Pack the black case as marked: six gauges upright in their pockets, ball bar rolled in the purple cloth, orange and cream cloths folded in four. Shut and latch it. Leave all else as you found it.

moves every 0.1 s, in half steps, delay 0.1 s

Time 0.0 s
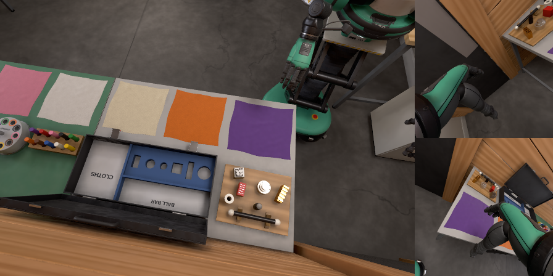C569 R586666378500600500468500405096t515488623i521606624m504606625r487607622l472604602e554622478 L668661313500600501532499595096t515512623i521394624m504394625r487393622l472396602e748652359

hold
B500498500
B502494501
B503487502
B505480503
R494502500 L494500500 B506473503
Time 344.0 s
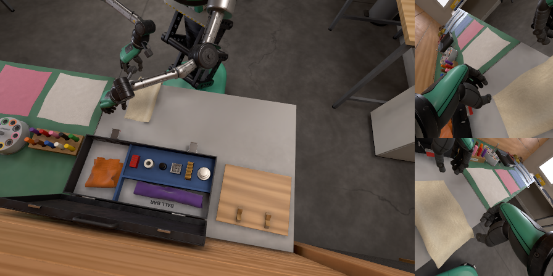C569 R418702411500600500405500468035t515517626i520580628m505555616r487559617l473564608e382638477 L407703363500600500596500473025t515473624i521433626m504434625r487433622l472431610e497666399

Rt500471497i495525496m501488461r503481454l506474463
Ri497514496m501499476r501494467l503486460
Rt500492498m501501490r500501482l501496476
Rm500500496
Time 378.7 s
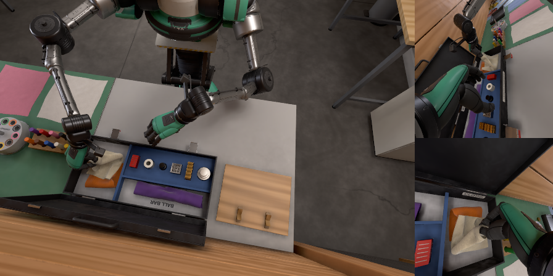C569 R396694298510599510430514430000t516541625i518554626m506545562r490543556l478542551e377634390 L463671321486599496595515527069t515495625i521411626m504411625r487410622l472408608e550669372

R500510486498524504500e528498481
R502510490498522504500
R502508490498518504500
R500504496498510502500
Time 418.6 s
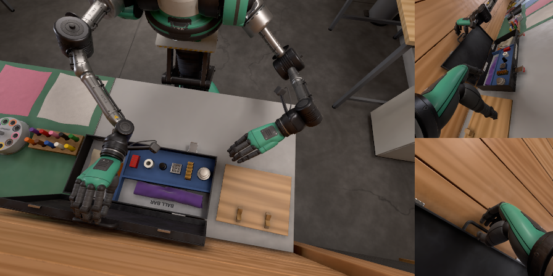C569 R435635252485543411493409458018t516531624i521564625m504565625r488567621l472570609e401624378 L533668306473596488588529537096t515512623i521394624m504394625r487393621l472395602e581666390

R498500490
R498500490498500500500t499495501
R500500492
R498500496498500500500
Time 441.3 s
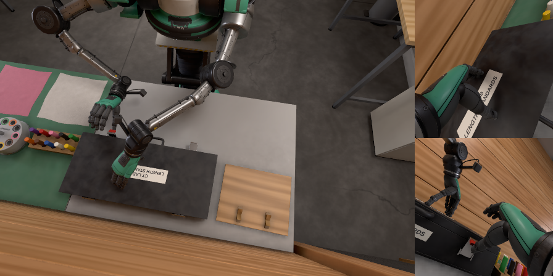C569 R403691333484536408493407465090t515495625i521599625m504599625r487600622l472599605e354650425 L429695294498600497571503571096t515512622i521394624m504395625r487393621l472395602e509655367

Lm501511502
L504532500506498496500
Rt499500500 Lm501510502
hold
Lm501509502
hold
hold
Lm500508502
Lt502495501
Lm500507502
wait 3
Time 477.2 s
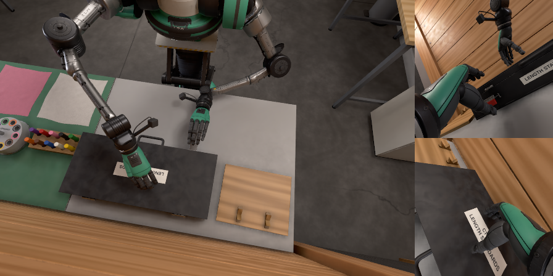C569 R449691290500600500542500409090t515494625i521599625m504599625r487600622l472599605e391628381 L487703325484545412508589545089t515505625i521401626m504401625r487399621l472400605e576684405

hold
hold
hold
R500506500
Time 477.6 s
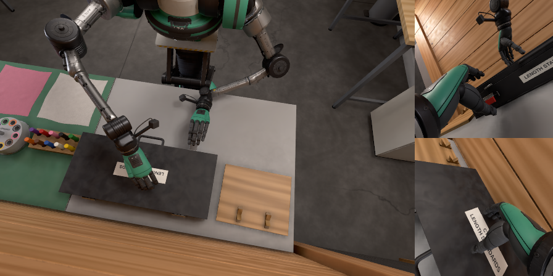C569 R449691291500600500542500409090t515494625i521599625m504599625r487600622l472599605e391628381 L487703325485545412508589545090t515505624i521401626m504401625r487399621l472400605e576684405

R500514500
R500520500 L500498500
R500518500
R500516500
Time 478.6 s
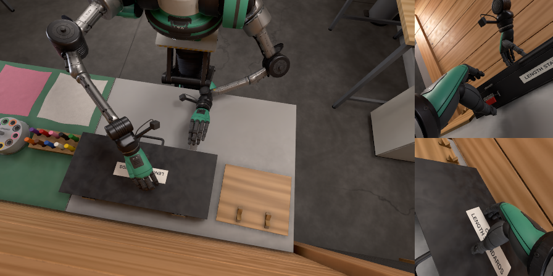C569 R449693290501600498541498409090t515493624i521599625m504598625r487600622l472599605e392630381 L487703325485545412508589544090t515505624i521401626m504401625r487399621l472400605e576684405

hold
Rt500502500m500503502
hold
Rm500504501
hold
Rt500503501
Rm500505501
Rt500503501
hold
L500502490
Rt500503500 L500504486
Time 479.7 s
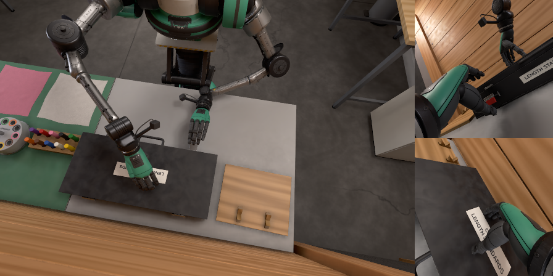C569 R449693290501600498541498409090t515494624i521599625m504598625r487600622l472599605e391630381 L487703325485545412508589544090t515505624i521401626m504401625r487399621l472400605e576684405

Rm501506501 L500504484
L502504484
Rt501504501m501506502 L502502482
L500502482
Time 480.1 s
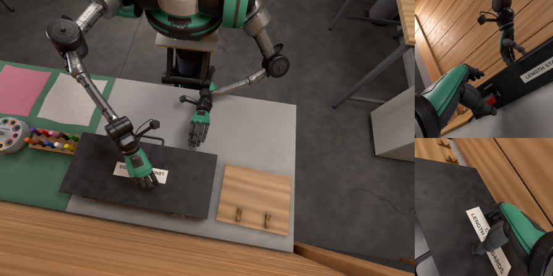C569 R449693290501600498541498409090t515494624i521599625m504599625r487600622l472599605e391630381 L488703323485545412508589544090t515505624i521401626m504401625r487399621l472400605e576684404

L498502482
Rt500504501m500506501 L498504484
L498504484
L498502486
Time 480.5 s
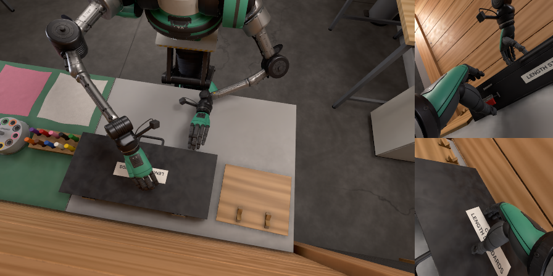C569 R449693290501600497541497409090t515494624i521599625m504599626r487600622l472599605e391630381 L487703320485545412508589544090t515505624i521401626m504401625r487399621l472400605e575684403

Rt500504501m500507500 L500496490
L500494496
L502492500
L500492500498500500500
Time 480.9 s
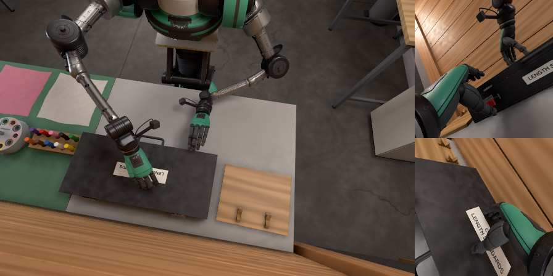C569 R449693290501600498541498409091t515494624i521599625m504601625r487600622l472599605e391630381 L487702320485545412508589544090t515506624i521401626m504401625r487399621l472400605e575684403

L500490500
L500490500498500502500
Rm499502501 L500490500498500502500
Rt500505501 L500492498
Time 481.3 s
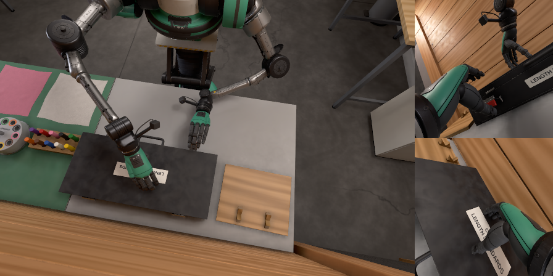C569 R449693290501600498541498409092t515494624i521599625m504602625r487600622l472599605e391630381 L487699321484543411507590543090t515506624i521401626m504401625r487399621l472400605e575684403

Rm499501501 L500490498498500500500
L500490496496500500500
Rm500500501 L500490496
L500490494498500500500
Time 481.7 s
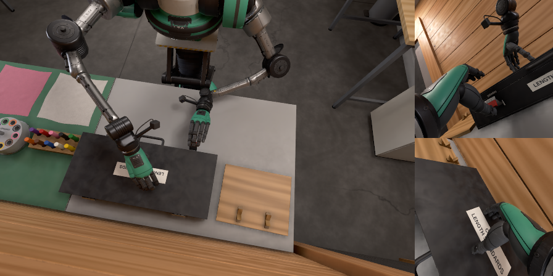C569 R450693290501600498541498409092t515494624i521599625m504602625r487600622l472599605e391630381 L488697321484541410507591541090t515506624i521401626m504401625r487399621l472400605e576683403

Rt501505501m500499501 L500490494498500500500
Rm500498501 L498490494496500502500
L498490494
L498490494498500500500t500499501
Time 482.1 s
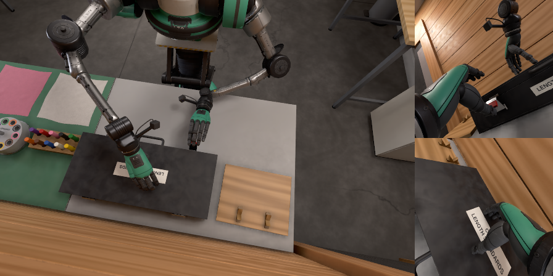C569 R450693290501600498541498409092t515493624i521599625m504602625r487600622l472599605e392630381 L487694321484539409506592538090t515506624i521401626m504401625r487399621l472400605e576683403

Rt501506502m500497502 L500490492498500500500
L500492492496500500500
Rt501507501m500496502 L500492490t500498500
Rt501504501i500499500m500498501l500502499 L498492490498500500500e500496490
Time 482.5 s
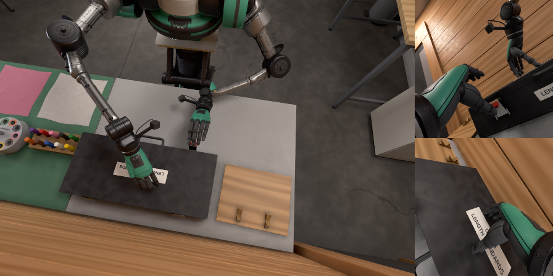C569 R450693290501600498541498409091t515494625i521599625m504602625r487600622l472599605e391630381 L487692320484537408506593536090t515506625i521401626m504401625r487399621l472400605e576683403

Rt500509502i500495501m500496501l499500500 L498492490498500502500
Rt500515503i500492502m500494501 L498494490496500500500
Rt500517503m500494501l500499501 L498496490
Rt501517502i500494501
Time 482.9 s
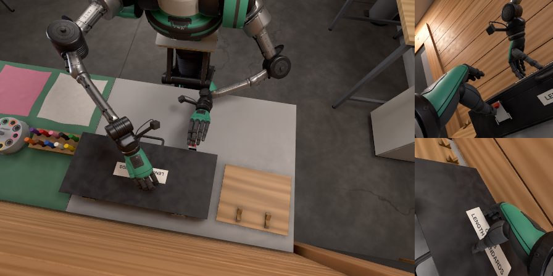C569 R450693290501600498541498409088t514496625i521596626m504602625r487600622l472600605e391630381 L487690319484535408506594534090t515505625i521401626m504401625r487399621l472400605e576682401

hold
hold
Lt500501500
hold
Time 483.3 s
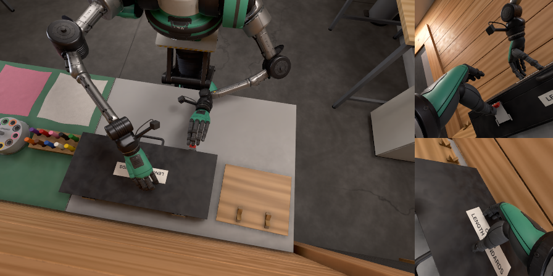C569 R450693290501600499541499409084t514498626i521594626m504600625r487600622l472599605e392630381 L487690318484535408506594534089t515505625i521401626m504401625r487399621l472400605e576682401

Rt501511501i500497500 L498504494
Rt501508501i500498500m500496500
Rt501507501i500499500 L498504494
Rt501505501i500500501
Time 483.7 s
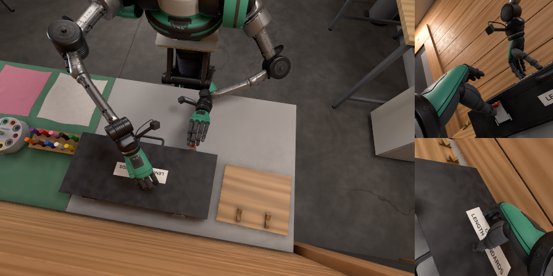C569 R450693290501600499541499409083t514499626i521594626m504599625r487600622l472599605e392630381 L487690318484535408506594534090t515506625i521401626m504401625r487399621l472400605e575683401

Rt501503500i500501500m500498501
Rt501501500i500502500m500499501
Rt501499499i500503499m500501500
Rt501499499 L500498498
Rt501499500 L500494498
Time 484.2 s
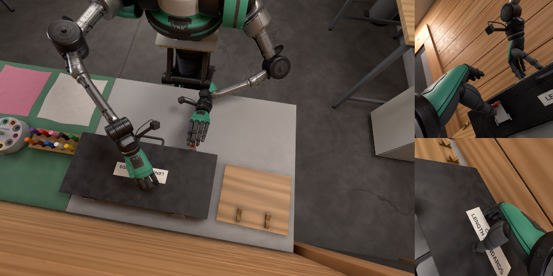C569 R450693290501600499541499409084t514498625i521596626m504597624r487600622l472599605e392630381 L487690318484535408506594534090t515506625i521401626m504401625r487399621l472400605e575683401

Rt501499500i500502500 L500492498
Rt501498500 L500494494
L498496492
L498500490
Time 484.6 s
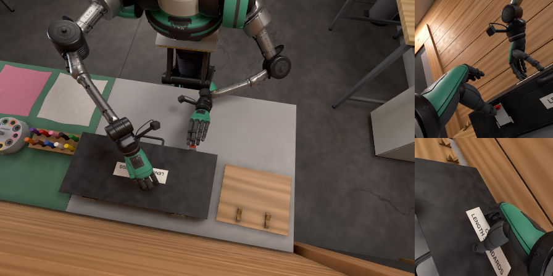C569 R450693290500600499541499409085t514498625i521598626m504597624r487600622l472599605e392630380 L487689318484535408506594534090t515506625i521401626m504401625r487399621l472400605e576682401

L496502488
L498502486t500499500
R496530502 L498502484
L498502484
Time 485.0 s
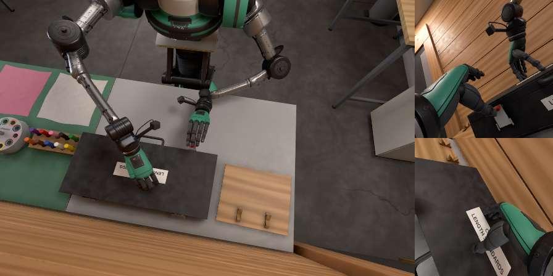C569 R450693290500600499541499409086t514496625i521598626m504598624r487600622l472599605e392630381 L487688317484535408506594535093t515508624i521401626m504401625r487399621l472400605e575682400

L496502482t501496501
L496504482t501495501
L498504480t501493501
L498504480t502492502
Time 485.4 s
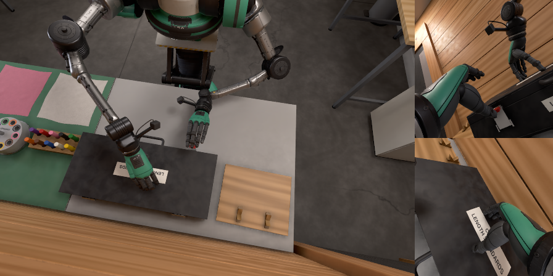C569 R450693290500600499541499409086t514497625i521598626m503598624r487600622l472599605e392631380 L486688316484536408507593536095t514510623i521401626m504401625r487399621l472400605e575682400

R496532502 L498504478t502491502
R496532502 L498504480t502490503
L498506478t502489503
L499506476t503487503
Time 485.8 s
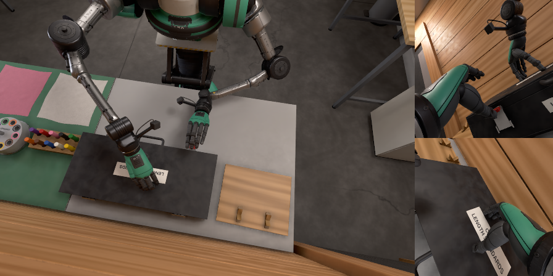C569 R450693290500600499541499409086t514497625i521598626m503598624r487600622l472599605e392631380 L486688315484537409507593536096t514512623i521400626m504401625r487399621l472400605e574682400

Lt503486503
Lt504485503
Lt504484504
R496534500 Lt504483504
Lt504482504
L500506482t505481504
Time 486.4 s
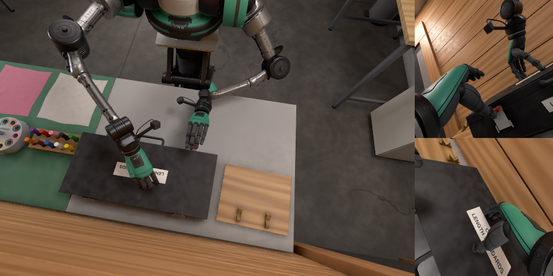C569 R450693291500600499541499409086t514498625i521599626m503599624r487600622l472599605e392631380 L486688315484538409507592537095t514511623i521400626m504401625r487399621l472400605e574682399

L500506490t505480503
R496530500 L502504500t505480503
R496526500 L504500510t504481503
R496518502 L504494522t504484502
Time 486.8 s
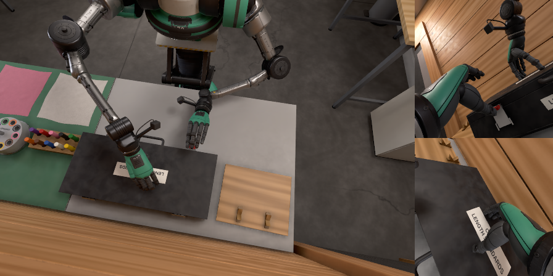C569 R450693290500600499541499409086t514496625i521598626m504598624r487600622l472599605e392630381 L487689316484537409507593537088t516503625i521400626m504401625r487399621l472400605e575682401

R496506502 L505492532496500502500t502489501e514492510
R496492502 L505488542t498508499
R496478500 L507480546t497514498
R500474500 L505482538t497513498
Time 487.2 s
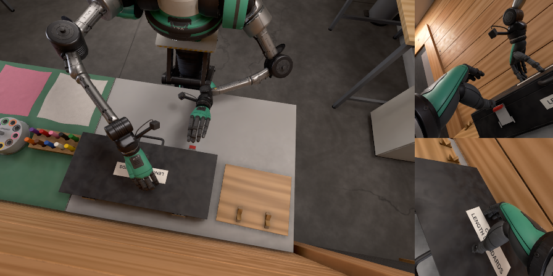C569 R449692290500600500542500409087t515496625i521598626m504599625r487600622l472599605e391630381 L488687323484536408506593535080t517495626i521400626m504401625r487399621l472400605e579681403

R500482502t500498500i500501500 L504490520t498508499
hold
hold
hold
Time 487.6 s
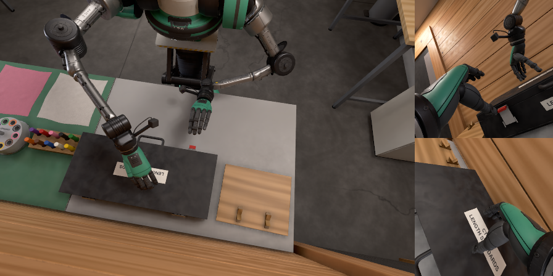C569 R449689291500600500542500409090t515494625i521599626m504599625r487600622l472599605e391629381 L489685327484535408506594535091t515506625i521400626m504401625r487399621l472400605e580680404

hold
R492478514498502498500t500498500i500502500m500503501r500502500l500502499 L506488508508500498500t500501500m500498500r500499500l500499499
R483458528494504498500t500497499i500503499m500504500r500504500l500503499 L510478514516502496500t500499500i500498499m500499500
R479444536492506498500t500496499i500505499m500505500r500505500l500504498 L512472520522504496500t500499500m500499500
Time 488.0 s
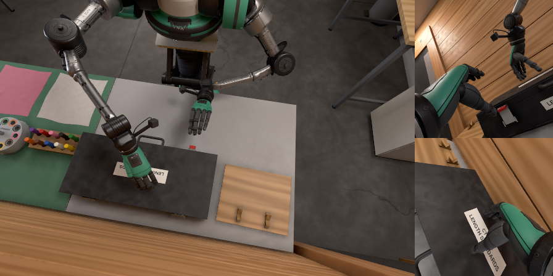C569 R448687292501600499541499409093t515493624i521601626m504601625r487601622l472600605e387626383 L489683327484538409507592538092t515507625i521400626m504400625r487399621l472400605e582678405

R479448538494506498500i500503499 L510474522522504496500t500502500i500497499m500498500r500498500l500498499
R475456543494508496500t500497499i500503499m500504500r500503500l500503498 L512476520522502496500t500504499i500495499m500496500r500497500l500498499
R467464551492510498500l500502499e443472547 L512476518522502494500t500505499i500494498m500496500r500496500l500497499
R459476565490512498500 L510476516520502494500m500497500
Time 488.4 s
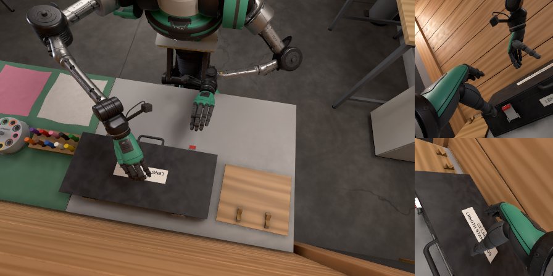C569 R444677300502600494536493407096t515489623i521605624m504606625r487606622l472603603e377621391 L492679332483552416510585551096t515509624i521398626m504397625r487396621l472398603e587673405

R454482569490512498500i500501500 L508480514516502496500
R469492549494508498500 Lt500501500
hold
hold
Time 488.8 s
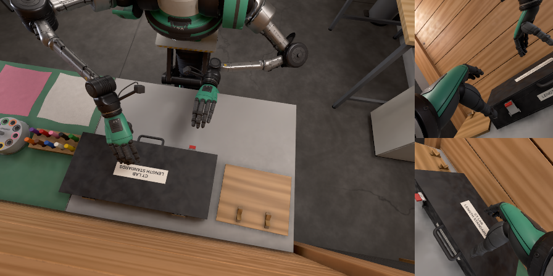C569 R437674311503599487529486405096t515488623i521606624m504607625r487607622l472604602e368620400 L493676335483560422513580559096t515511623i521396624m504395625r487394621l472396603e588670405

hold
L500500500
hold
hold
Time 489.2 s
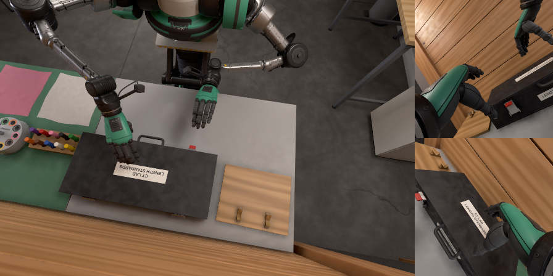C569 R437674310503599488530487405096t515488623i521606624m504607625r487607622l472604602e368620399 L493676334483560422513580559096t515511623i521396624m504395625r487394621l472396603e588670405

hold
R500500500
hold
R498498502
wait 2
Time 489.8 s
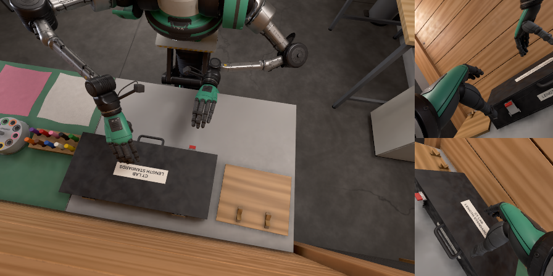C569 R437674311503599488530487405096t515488623i521606624m504607625r487607622l472604602e368620400 L493676334483560422513580559096t515511623i521396624m504395625r487394621l472396603e588670405

hold
Le500506506
Le496520518
Le489534532
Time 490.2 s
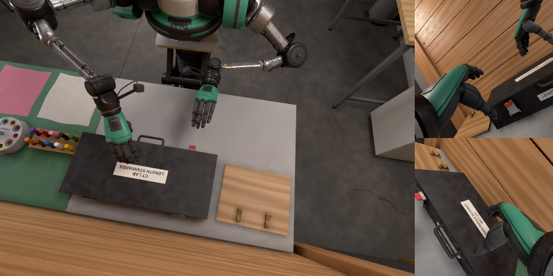C569 R437674311503599488530487405096t515488623i521606624m504607625r487607622l472604602e368620400 L493676334483560422513580559096t515511623i521396624m504395625r487394621l472396603e588672406

Le485542538
L498498502e481544542
Le479546544
L500498500500500500500e475544545
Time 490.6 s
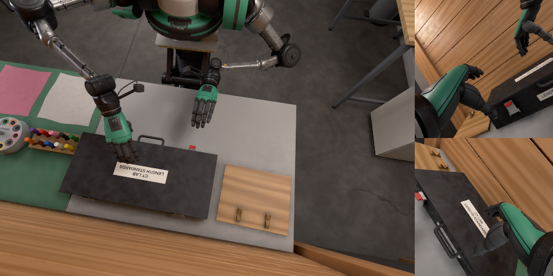C569 R437674311503599488530487405096t515488623i521606624m504607625r487607622l472604602e368620400 L493676334483560422513580559096t515511623i521396624m504395625r487394621l472396603e584680414

R498500504 L504502494500502500500t500501500i500499500m500499500r500499500e477538543
R482492518498502500500 L517500468502510500500l500499500e506500518
R461484535496504500500 L535498443502518500500m500499500e540456495
R449478545496506498500 L553492445502524498500e570412494
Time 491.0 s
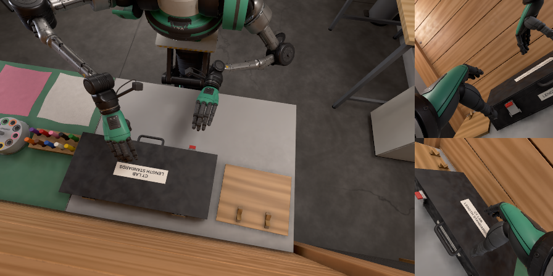C569 R433672314503599486528486405096t515488623i521606624m504607625r487607622l472604602e365620404 L496676328479561424517579559096t515512623i521394624m504394625r487393621l472397603e585681419

R447478547496504498500 L565492465502528498500e580386510
R449478549496504498500 L568492482504532498500e576374522
R449480549496504500500 L568496486504532498500
R449480547498504498500 L564494485504532496500
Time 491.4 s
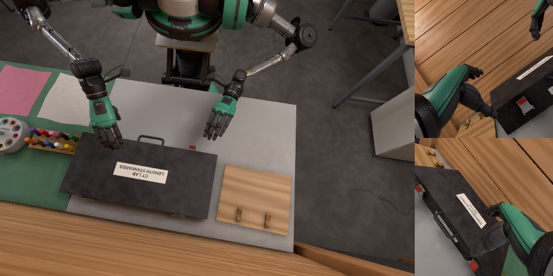C569 R423668324503598483525482405096t515488623i521606624m504607625r487607622l472604602e356622417 L509675323464563431529578555096t515512623i521395624m504394625r487393621l472397603e600658422

R449480545498504498500 L562494483504532496500
R449480547498504498500 L564494481504532496500
R449480547496506500500 L568494482504532496500
R449480547 L570494484504532496500
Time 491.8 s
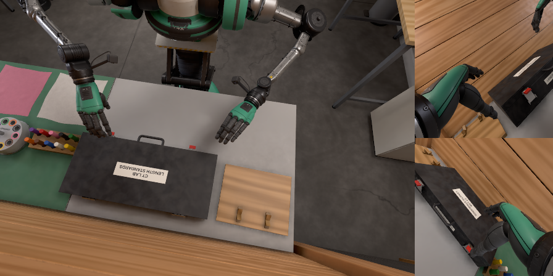C569 R412664333504598480522480405096t515488623i521606624m504607625r487607622l472604602e351625431 L521674320452566442543575549096t515512623i521395624m504394625r487393621l472397603e602654428

R449480545496504500500 L568494484504532496500
R449480545498504498500 L566494483504532496500
R449480547498504498500 L566494483504534496500
R449478547496504498500 L566494483506532498500e497490458
